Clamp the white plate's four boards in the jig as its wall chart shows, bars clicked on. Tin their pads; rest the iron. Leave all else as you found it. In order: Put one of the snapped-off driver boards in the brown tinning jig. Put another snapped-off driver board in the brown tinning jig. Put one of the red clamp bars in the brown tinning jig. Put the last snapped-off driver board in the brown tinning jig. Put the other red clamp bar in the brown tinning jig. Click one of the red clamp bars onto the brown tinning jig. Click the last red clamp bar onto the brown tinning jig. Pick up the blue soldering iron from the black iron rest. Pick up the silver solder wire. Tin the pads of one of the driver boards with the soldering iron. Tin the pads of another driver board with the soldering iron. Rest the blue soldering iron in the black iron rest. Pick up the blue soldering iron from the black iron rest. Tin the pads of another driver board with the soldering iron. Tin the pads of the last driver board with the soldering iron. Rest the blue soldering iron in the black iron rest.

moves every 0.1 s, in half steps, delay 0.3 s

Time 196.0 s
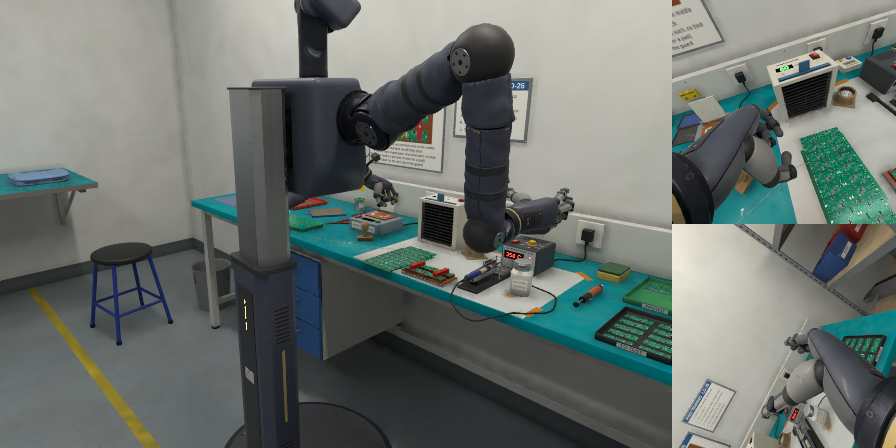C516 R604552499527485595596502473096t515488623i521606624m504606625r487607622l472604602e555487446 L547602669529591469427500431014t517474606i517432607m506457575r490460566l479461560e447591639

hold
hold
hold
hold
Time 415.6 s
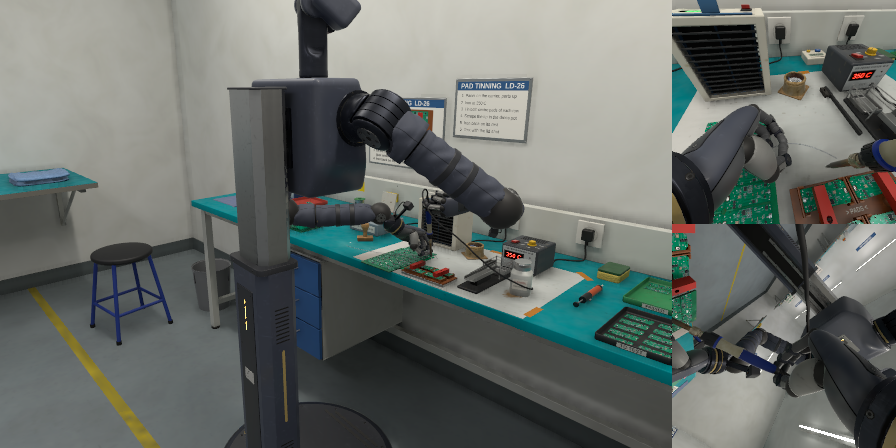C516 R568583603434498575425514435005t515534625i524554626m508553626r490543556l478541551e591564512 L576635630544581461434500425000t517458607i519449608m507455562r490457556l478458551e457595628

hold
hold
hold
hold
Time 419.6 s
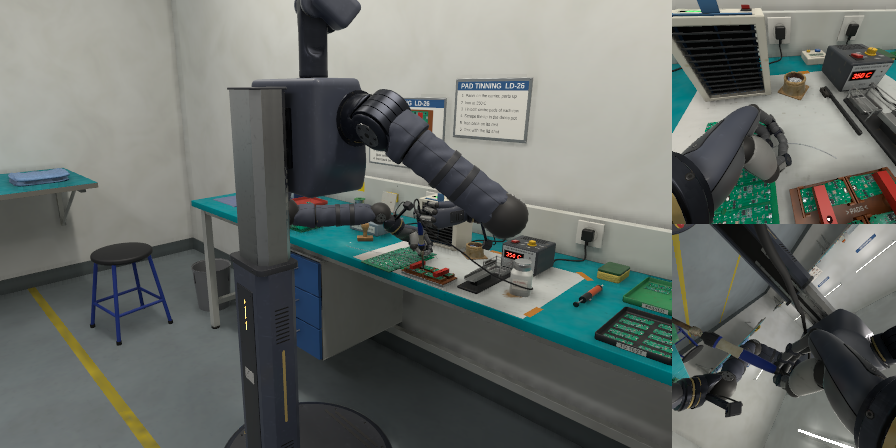C516 R559587588435498576425514435005t515534625i524554626m508553626r490543556l478541551e587564495 L576635630544581461434500425000t517458607i519449608m507455562r490457556l478458551e457595628

hold
hold
hold
hold
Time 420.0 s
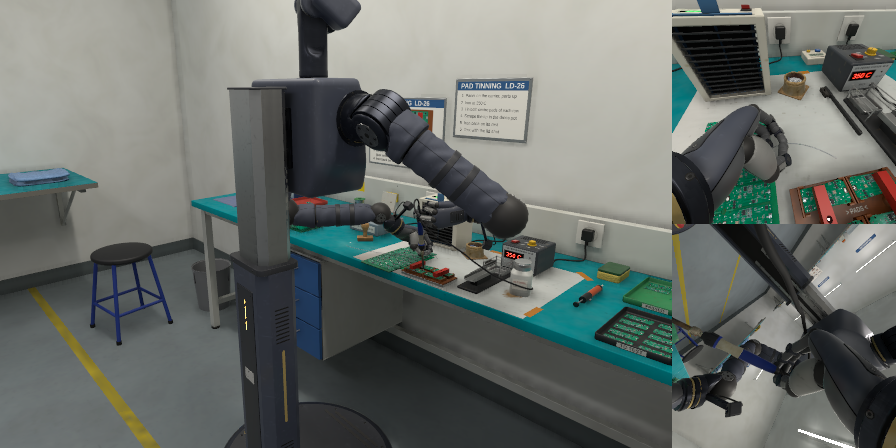C516 R559587588435498576425514435005t515534625i524554626m508553626r490543556l478541551e587564495 L576635630544581461434500425000t517458607i519449608m507455562r490457556l478458551e457595628

hold
hold
hold
hold
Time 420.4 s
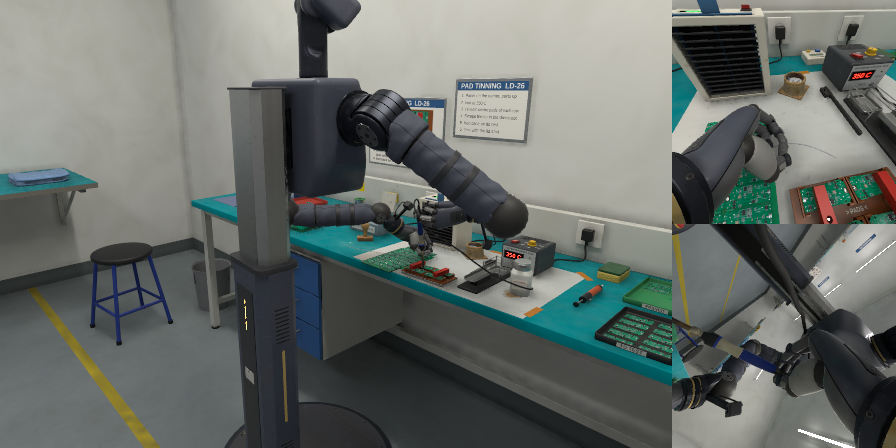C516 R559587588435498576425514435005t515534625i524554626m508553626r490543556l478541551e587564495 L576635630544581461434500425000t517458607i519449608m507455562r490457556l478458551e457595628

hold
hold
hold
R500506500
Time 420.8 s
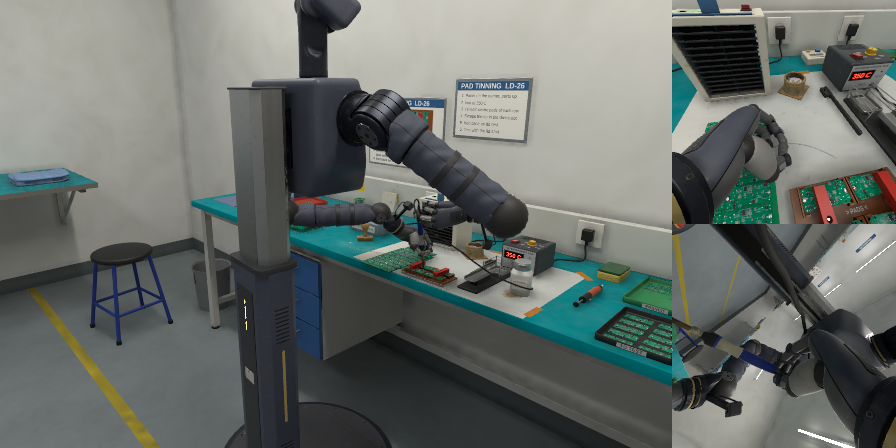C516 R559587588435498576425514435005t515534625i524554626m508553626r490543556l478541551e587564495 L576635630544581461434500425000t517458607i519449608m507455562r490457556l478458551e457595628

R500510500
R498508499
hold
hold
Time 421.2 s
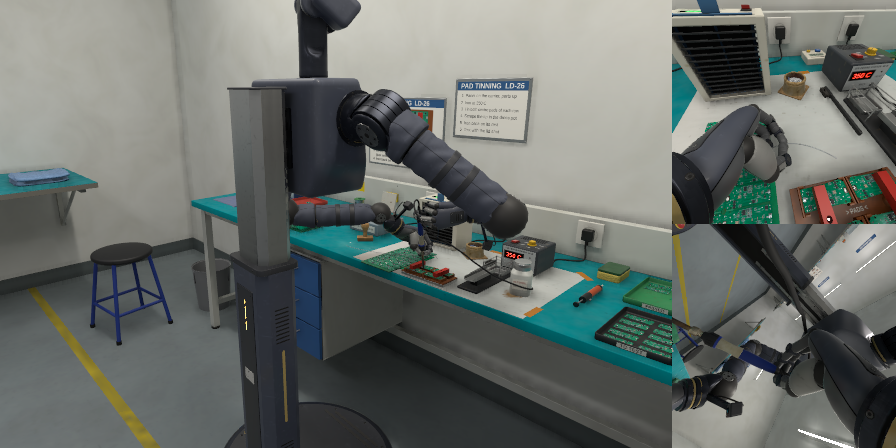C516 R560588587435498576425514435005t515534625i524554626m508553626r490543556l478541551e587564495 L576635630544581461434500425000t517458607i519449608m507455562r490457556l478458551e457595628

hold
hold
hold
hold
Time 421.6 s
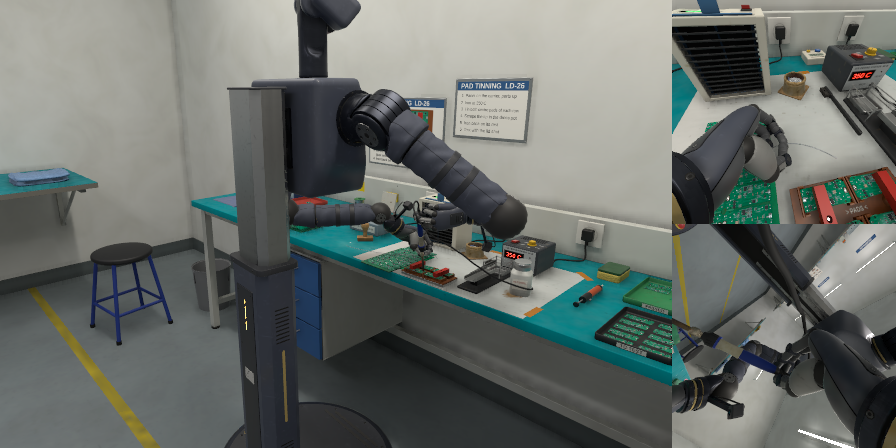C516 R559588587435498576425514435005t515534625i524554626m508553626r490543556l478541551e587564495 L576635630544581461434500425000t517458607i519449608m507455562r490457556l478458551e457595628

hold
hold
hold
hold
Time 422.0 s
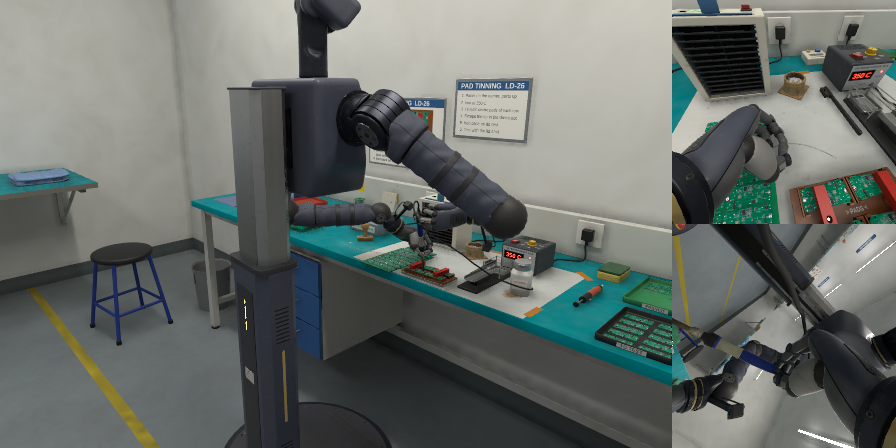C516 R559588587435498576425514435005t514534625i524554626m508553626r490543556l478541551e587564495 L576635630544581461434500425000t517458607i519449608m507455562r490457556l478458551e457595628

hold
hold
hold
hold
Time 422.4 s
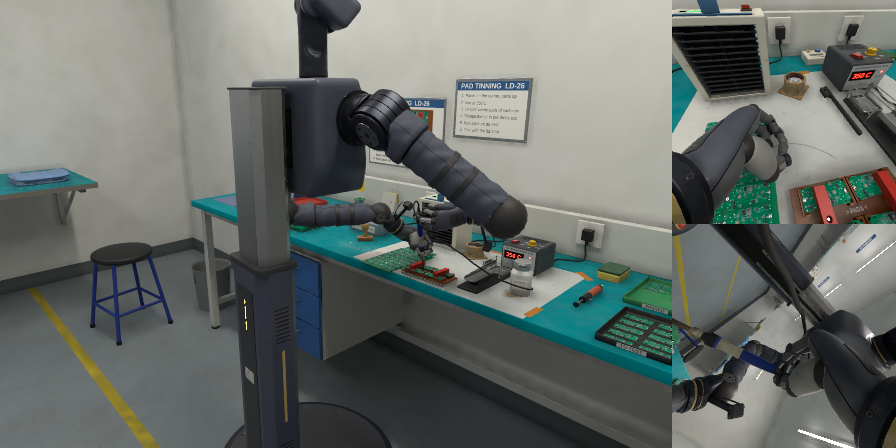C516 R559588587435498576425514435005t514534625i524554626m508553626r490543556l478541551e587564495 L576635630544581461434500425000t517458607i519449608m507455562r490457556l478458551e457595628

hold
hold
hold
hold
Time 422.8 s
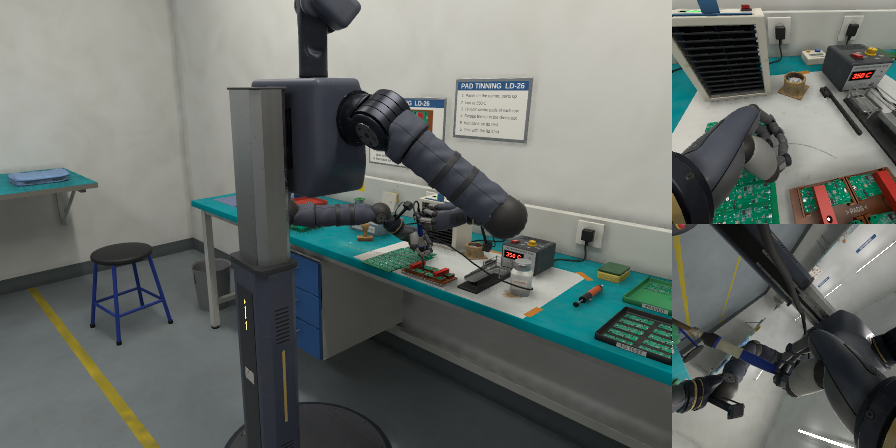C516 R559588587435498576425514435005t514534625i524554626m508553626r490543556l478541551e587564495 L576635630544581461434500425000t517458607i519449608m507455562r490457556l478458551e457595628

R500498500
R500490500
R501482503
R504474505
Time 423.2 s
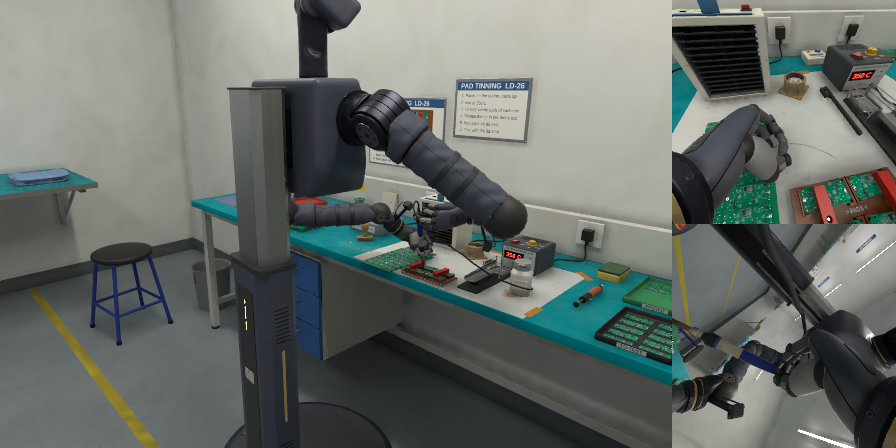C516 R559588587435498576425514435005t514534625i524554626m508553626r490543556l478541551e587564495 L576635630544581461434500425000t517458607i519449608m507455562r490457556l478458551e457595628

R508472506
R509474509
R509480509
R505488507
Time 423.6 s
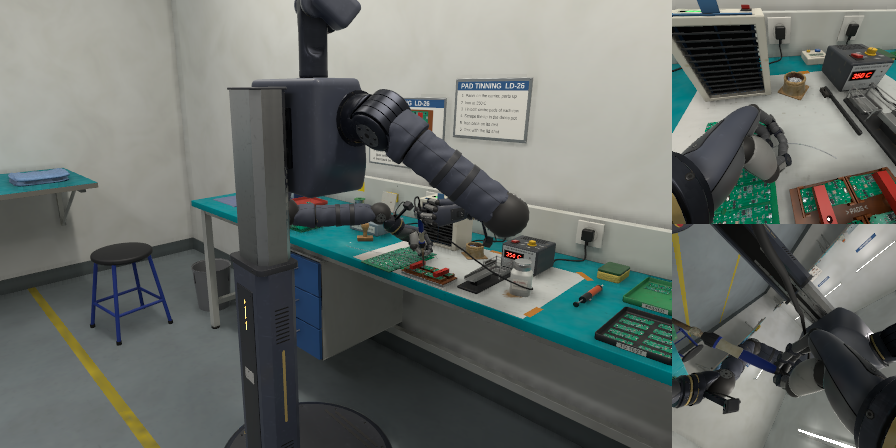C516 R560584588435498576425514435005t515534625i524554626m508553626r490543556l478541551e588563495 L576635630544581461434500425000t517458607i519449608m507455562r490457556l478458551e457595628

hold
hold
hold
hold
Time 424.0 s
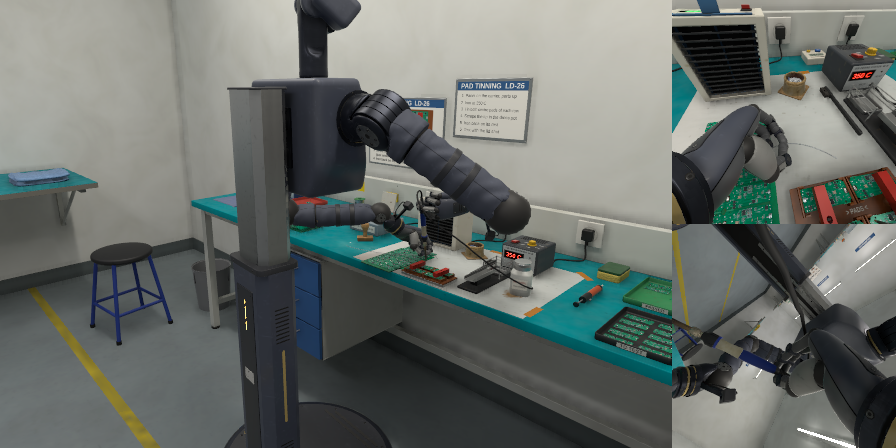C516 R562581590434498576425514435005t515534625i524554626m508553626r490543556l478541551e589562496 L576635630544581461434500425000t517458607i519449608m507455562r490457556l478458551e457595628

hold
R504488497502498496500 L489498517502500501500
R507478495503496490500 L475496534503502504500
R515486492508492477500 L465496549504502505500
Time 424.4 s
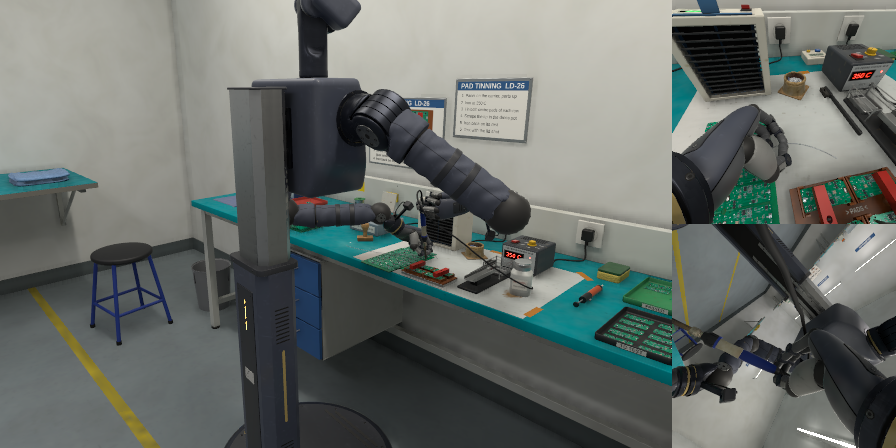C516 R562581590435498576425514435005t515534625i524554626m508553626r490543556l478541551e589562496 L576635630544581461434500425000t517458607i519449608m507455562r490457556l478458551e457595628

R523502490510488467500 L460494558504502505500
R527510487513486462500 L457494561504502505500
R527514487513486462500 L458492564506504505500
R528514485513486462500 L458494564505504507500e467470555
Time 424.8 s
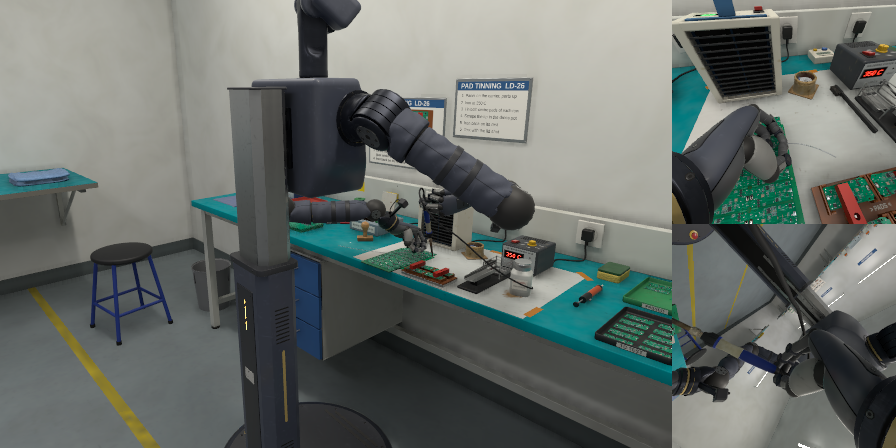C516 R564579588431503573430526433005t515534625i524554626m508553626r490543556l478541551e591560496 L570635637542583463433500426000t517458607i519449608m507455562r490457556l478458551e454594633

R528512485511488461500 L459494562503502506500e469470551
R525512486511488461500 L462500555504502505500e471472542
R525514486511486461500 L465508549506502505500
R526518484513486462500 L469518542507504508500
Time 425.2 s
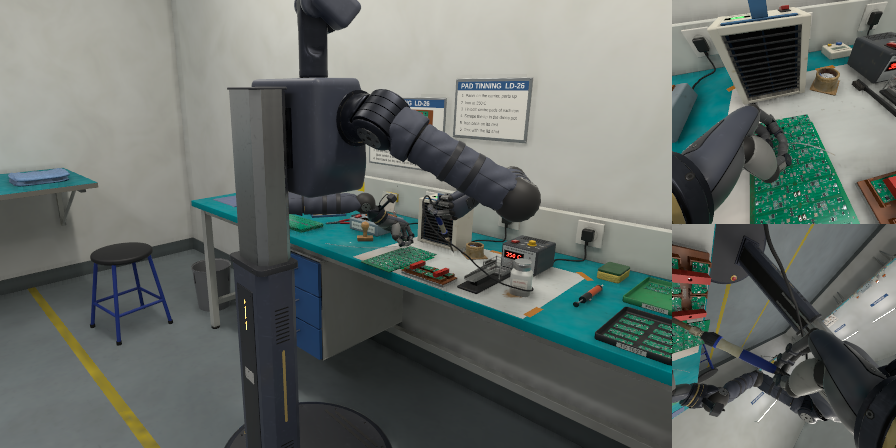C516 R570582585427516566448550431005t515534625i524554626m508553626r490543556l478541551e593555496 L561633651537586465432500427000t517458607i519449608m507455562r490457556l478458551e446589643

R527524483513486462500 L475524534507504508500
R530532482512488459500 L482528526506502505500
R532540483512488459500 L487528520504502505500
R530548482511488461500 L492526511503500504500
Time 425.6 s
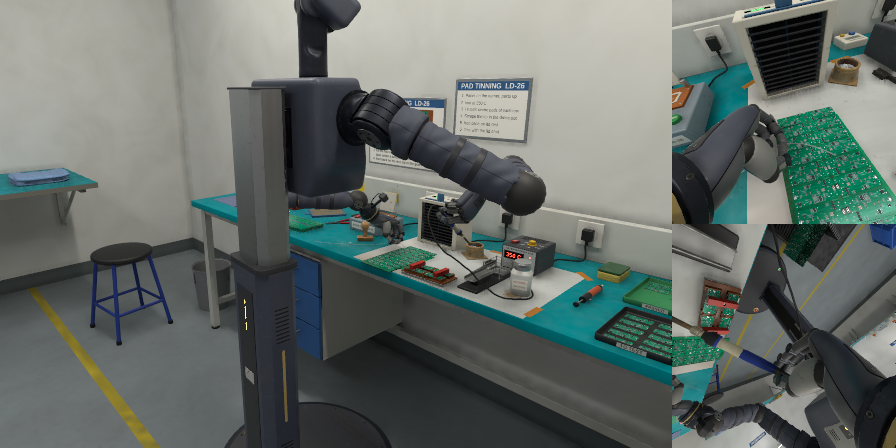C516 R575586582427531561472568432005t515534625i524554626m508553626r490543556l478541551e595551494 L554636661533589468430500429000t517458607i519449608m507455562r490457556l478458551e441584650

R531554480511488461500 L498520504
R531558480512488459500 L498514499
R532560478512490459500
R532562478510490460500
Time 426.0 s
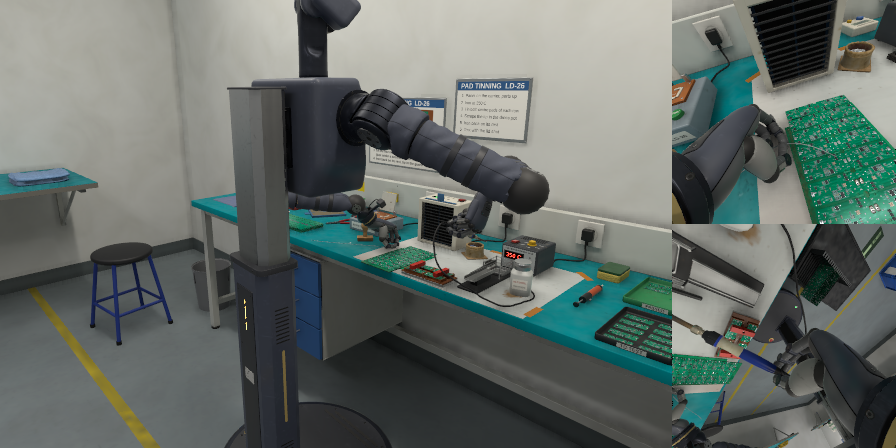C516 R582596578433546558499578438005t515534625i524554626m508553626r490543556l478541551e594549489 L551642665530591470430500429000t517458607i519449608m507455562r490457556l478458551e441583652

R531562480511490461500e490492472
R526560484510492467500e490496477
R518554487506494476500
R508546493503498486500
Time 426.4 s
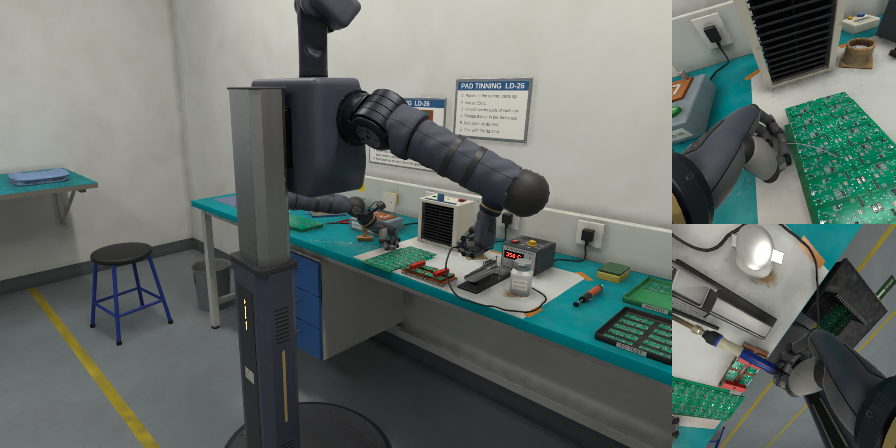C516 R590610573444559558528579445005t515534625i524554626m508553626r490543556l478541551e591549483 L551643665530591470430500429000t517458607i519449608m507455562r490457556l478458551e441583651

R502538496
R500522500
R500506500500500500500
hold
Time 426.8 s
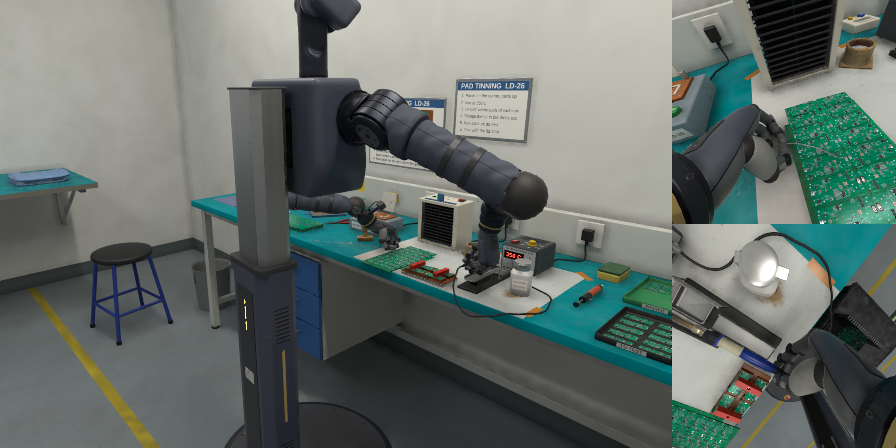C516 R593621571451564558541576450005t515534625i524554626m508553626r490543556l478541551e589549479 L551643665530591470430500429000t517458607i519449608m507455562r490457556l478458551e441583651

hold
hold
hold
R500500500
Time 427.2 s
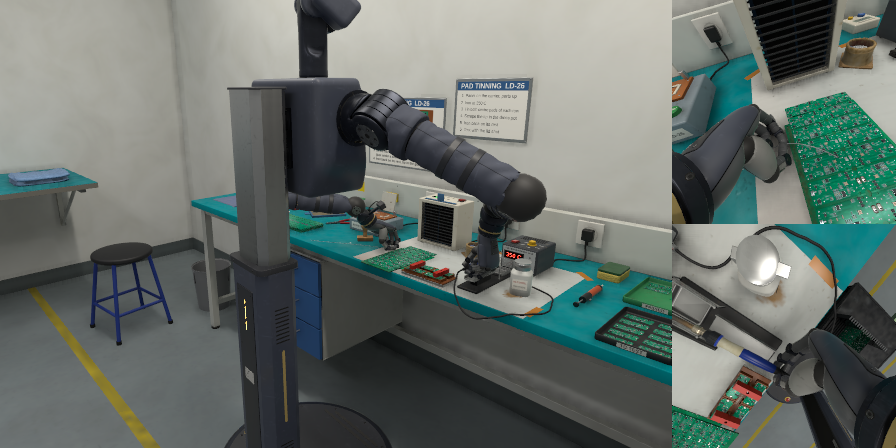C516 R593623571451565558541576451005t515534625i524554626m508553626r490543556l478541551e589551480 L551643665530591470430500429000t517458607i519449608m507455562r490457556l478458551e441583651

hold
hold
hold
hold
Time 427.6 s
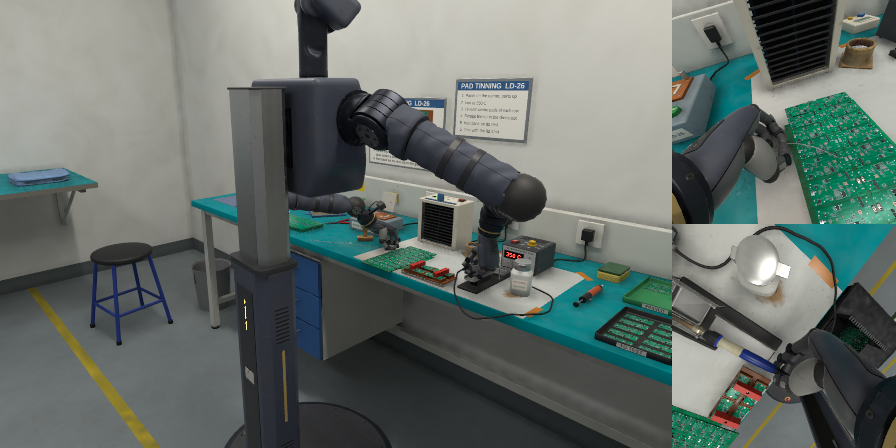C516 R593623571451565558541576450005t515534625i524554626m508553626r490543556l478541551e589551480 L551643665530591470430500429000t517458607i519449608m507455562r490457556l478458551e441583651

hold
hold
hold
hold
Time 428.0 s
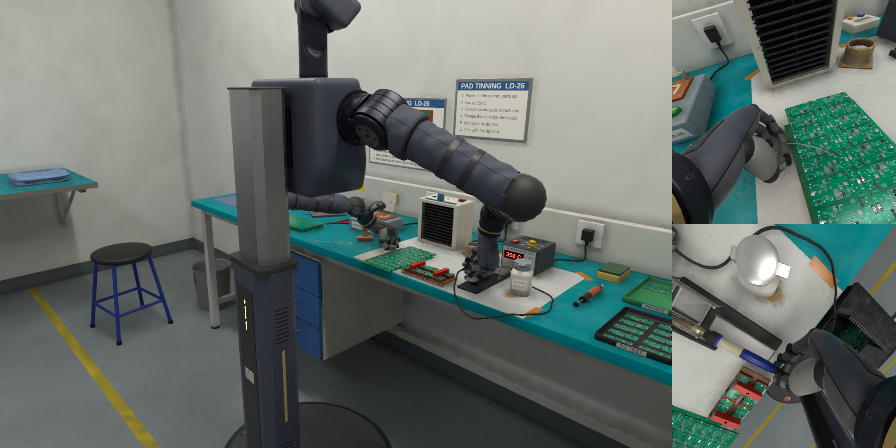C516 R593623571451565558541576450005t515534625i524554626m508553626r490543556l478541551e589551480 L551643665530591470430500429000t517458607i519449608m507455562r490457556l478458551e441583651

hold
hold
hold
hold
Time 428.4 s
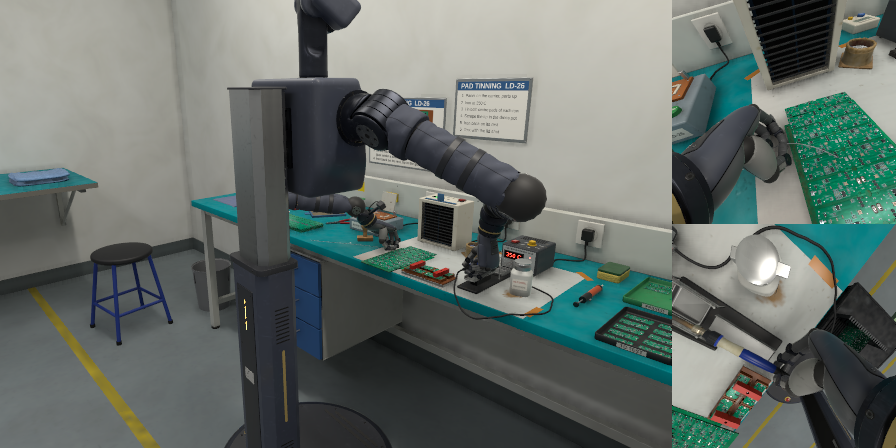C516 R593623571451565558541576450005t515534625i524554626m508553626r490543556l478541551e589551480 L551643665530591470430500429000t517458607i519449608m507455562r490457556l478458551e441583651

hold
hold
hold
hold
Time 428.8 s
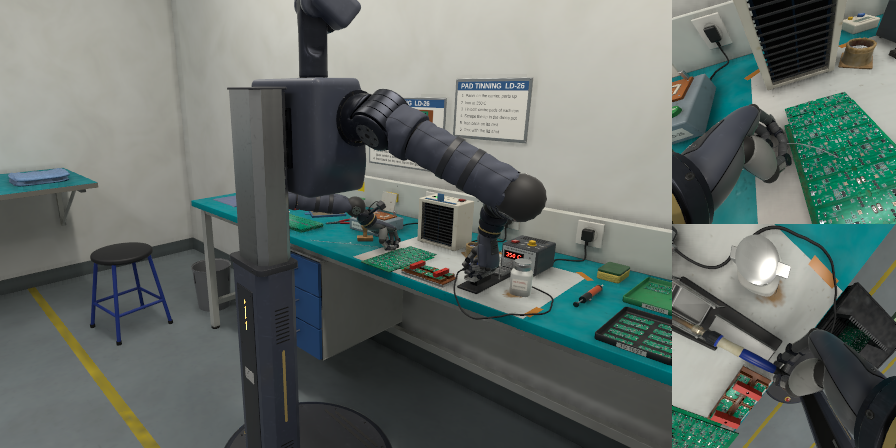C516 R593623571451565558541576450005t515534625i524554626m508553626r490543556l478541551e589551480 L551643665530591470430500429000t517458607i519449608m507455562r490457556l478458551e441583651

hold
hold
hold
hold
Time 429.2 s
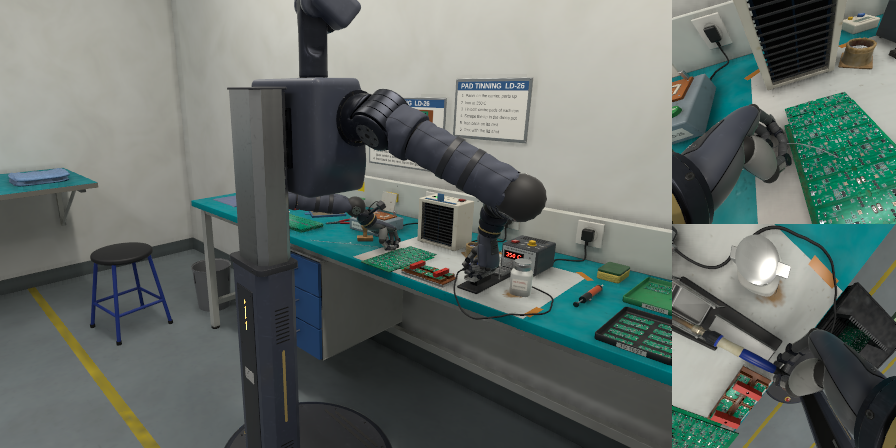C516 R593623571451565558541576450005t515534625i524554626m508553626r490543556l478541551e589551480 L551643665530591470430500429000t517458607i519449608m507455562r490457556l478458551e441583651

R500512500500502500500
R500524500500506500500 Lt501499498i500501498m500500502r500501502l500501501
R498530499 Lt501506501i499493500m500501505r500502506l501501503
R501528498 Lt501510501i499489500m500501510r500503507l501502507
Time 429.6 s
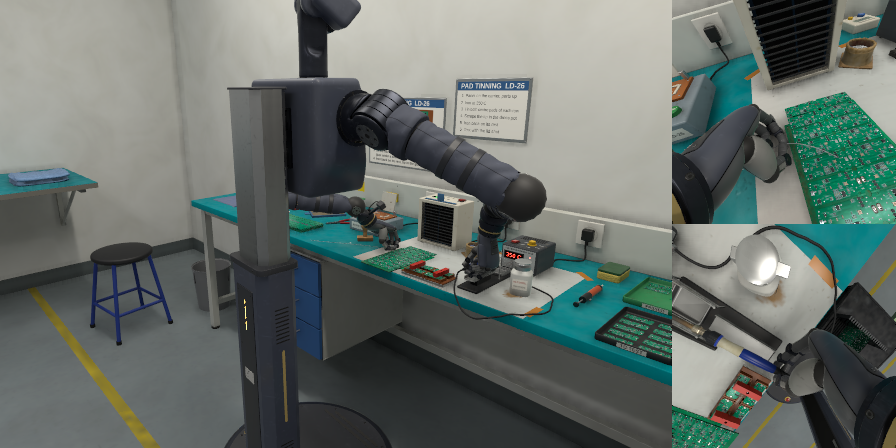C516 R593623571451565559541576450005t515534625i524554626m508553626r490543556l478541551e589551480 L551643665530591470430500429000t517458607i519449608m507455562r490457556l478458551e441583651

R500522500t501521493i497488496m498490496 Lt500511502i498489501m500501506r500501507l500501505
R500518500t500518494i498490496m498492496 Lt500506500i499495501
R500514500 Lt500502499i500499500m499500502r500500502l500500502
R500510500i497490496 Lm499500503r500500501
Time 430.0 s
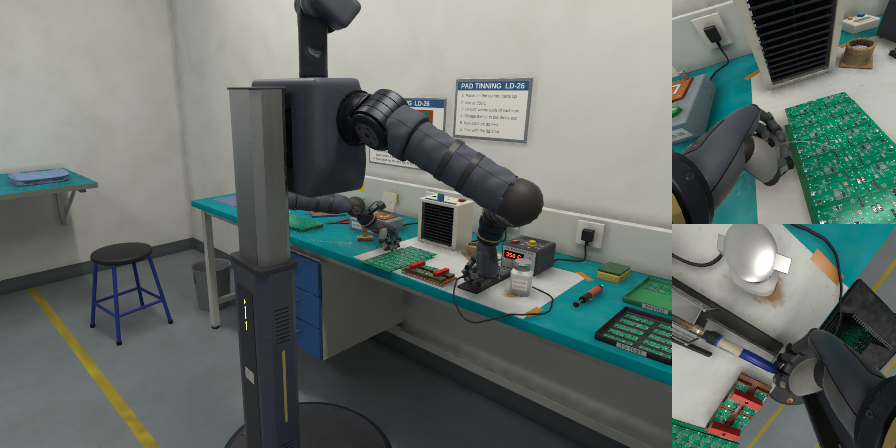C516 R593629571452564560540576449005t515534625i524554626m508553626r490543556l478541551e588553481 L551643665530591470430500429002t518465607i518440607m507457570r490460562l479460556e441583651

Rt501519494 Lm500500502r500500501
Lm500500502l501500501
hold
hold
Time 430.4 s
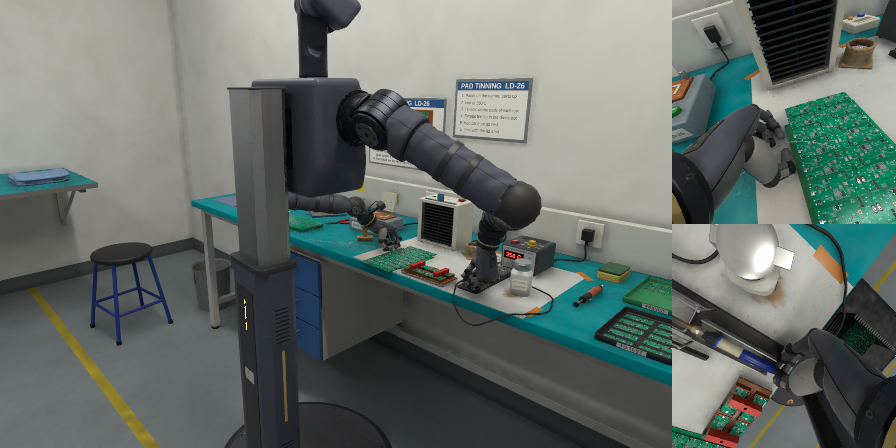C516 R593632571452564560540576449005t514533625i524554626m506553626r490543556l478541551e587554481 L551643665530591470430500429007t518469607i518437608m506457573r490460566l478461558e441583651

Rt501513496i499493497m500494497
Rt500504499i500498499m500498499
Rt500499500i500501500m500501500
Rt500498500i500502500m500502500
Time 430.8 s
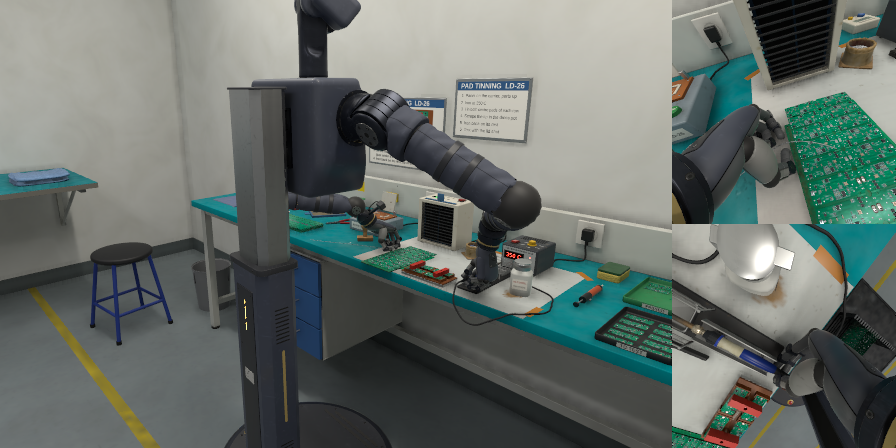C516 R593632571452564560540576449006t514533625i524554626m506553626r490543556l478541551e587554481 L551643665530591470430500429007t518469606i518437608m506457574r490460566l479461559e441583651

Rt500497500i500503500m500503500
Rt500496500i500505500m500505500
Rt500490500i499517500m499514500r500499502l500499501
Rt500494499i499513499r500498506l500498505
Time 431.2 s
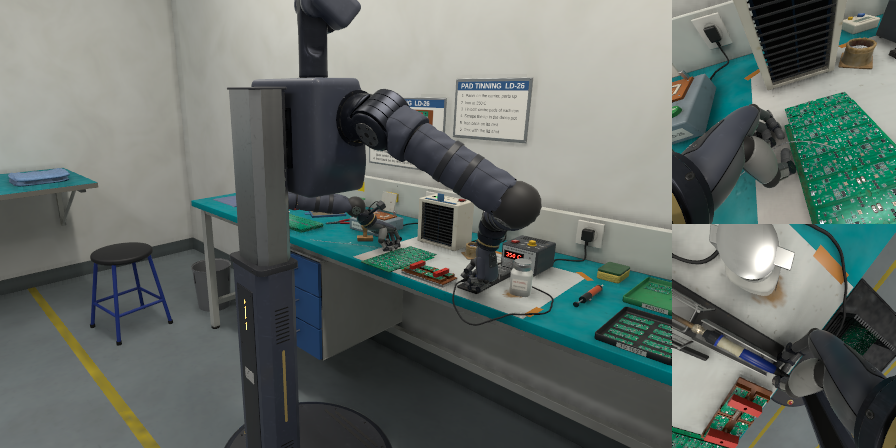C516 R593632571452565560540576449010t514530625i524556626m507555626r490543556l478541551e587554481 L551643665530591470430500429007t518469606i518437608m506457574r490460566l479461559e441583651

Rt500498499i499507499m500508499r500499505l500499504
Rr500499503l501499506
R501498498r500498504 L500496500
R507488490l501499504 L500484500
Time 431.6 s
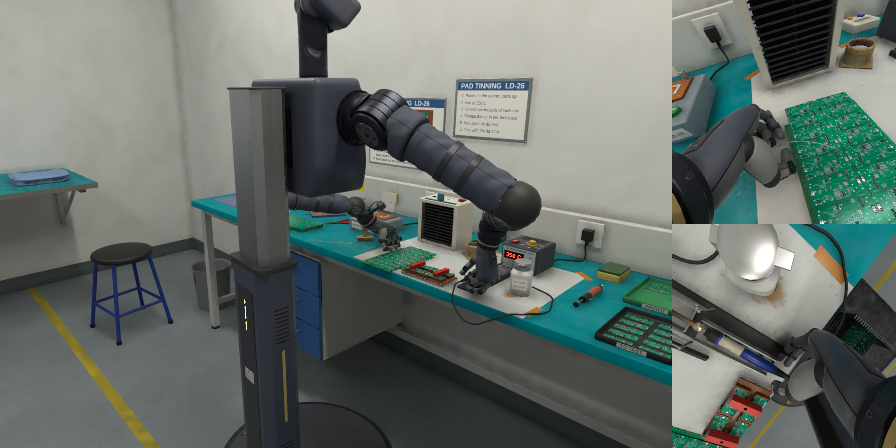C516 R593632571452565560540576449031t514523625i523570625m506568626r490541560l478540554e587554481 L551643665530591470430500429007t518469606i518437608m506457574r490460566l479461559e441583651

R511476483t501495500i500505500m500506500r500500502l500500502 L500472500t499505501i499495500
R514466478t501491500i500510500m500510500r500501502l500500501 L497462496t499510500i498488500
R510458476 L492456494t499510500
R508446468t500495500 L482448486t499507500
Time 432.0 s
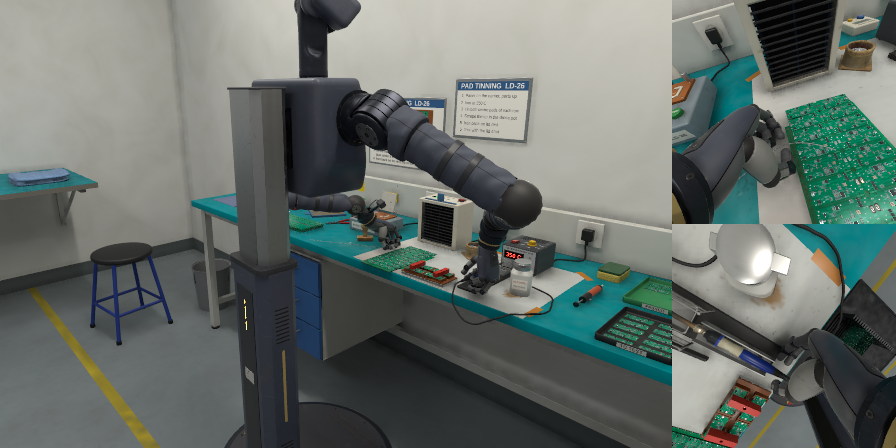C516 R594630570452565560540576449031t514524624i523570625m507570625r490539564l479539559e587554481 L551641665530591470430500429007t518469606i518437608m506457574r490460566l479461559e441583651

R500434462 L477438479t500503500
R499426459 L475434475
R499430459 L476438476
R501446469 L480454483
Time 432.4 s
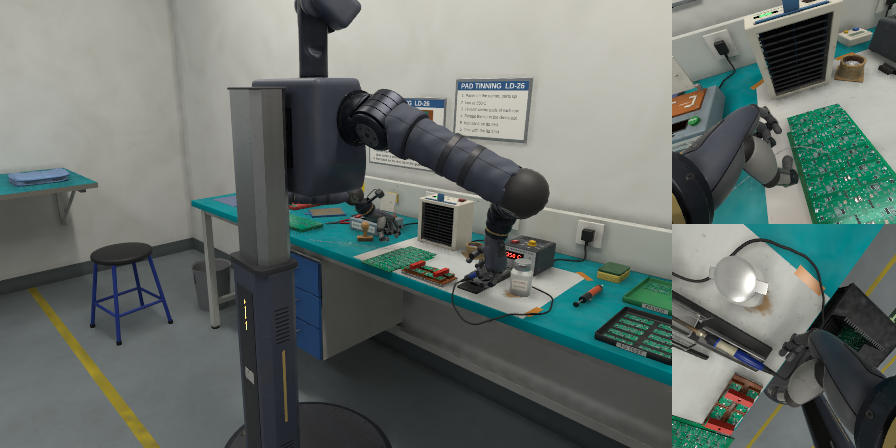C516 R596620564453565560540576449049t515515624i523579625m507579625r490540566l479539560e588547475 L549630663530591471430500429024t516480607i516426608m506457575r490460566l479461559e437581653

R499464479 L488470489e487486511
R500482491 L496486495
hold
hold
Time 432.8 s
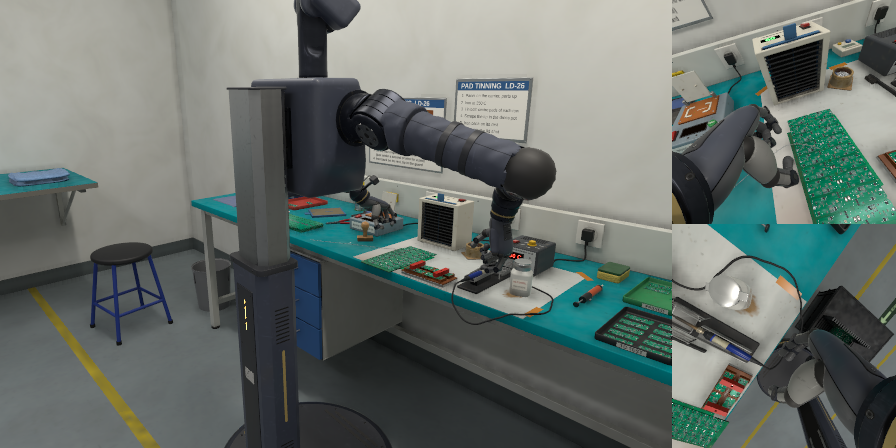C516 R596607556453565560540576449050t515515624i523579625m507579625r490540566l479539560e586536466 L544619658530591471430500429025t517481607i516425608m506457575r490460566l479461559e432578654

hold
hold
hold
hold
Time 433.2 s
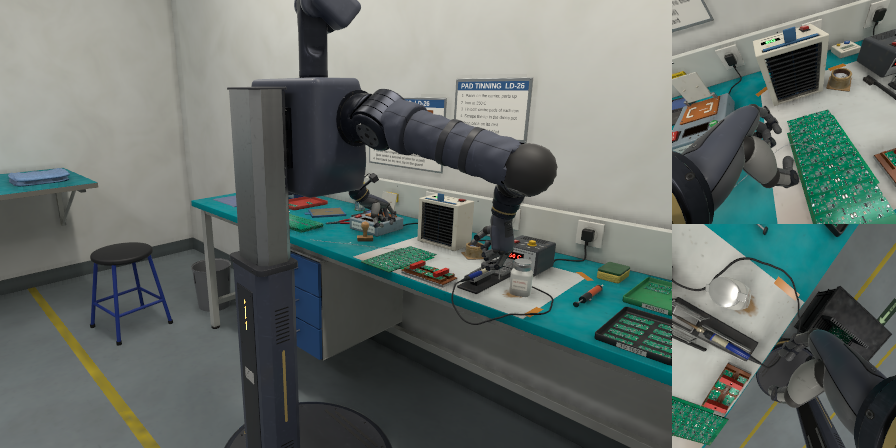C516 R596606555452565560540576449050t515515624i523579625m507579625r490540566l479539560e585534465 L544618658530591470430500429025t517481607i516425608m506457575r490460566l479461559e431577655

hold
hold
hold
hold
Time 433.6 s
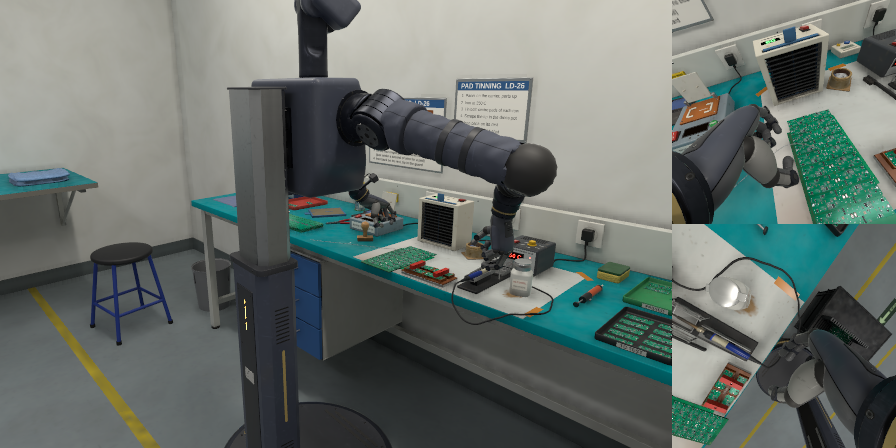C516 R596606555452565560540576449050t515515624i523579625m507579625r490540566l479539560e585534465 L544618658530591470430500429025t517481607i516425608m506457575r490460566l479461559e431577655

hold
hold
hold
hold
